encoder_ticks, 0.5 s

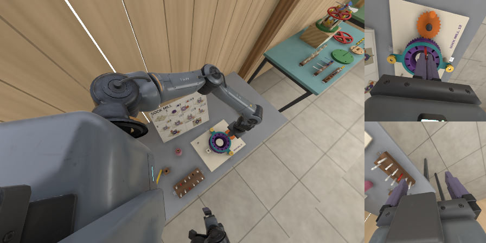R joints -29 7 -12 132 1 -103 13, 254 -197 220, 0 0 -100, 0 -100 0, 94. L joints 67 27 -98 62 -64 -9 -30, 536 226 147, 0 -1 -100, 43 -90 0, 5. Torso joints 666. Base. Head 80 68. Camera 170 56 954, 6 37 -93, 98 -17 0
1721,2129,1911,3554,2063,878,2192,94,2807,2356,936,2754,1320,1942,1701,5,666,0,0,2048,2959,2823

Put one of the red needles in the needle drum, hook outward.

1721,2128,1912,3554,2063,878,2191,94,2795,2348,930,2738,1341,1939,1687,0,666,0,0,2048,2958,2823
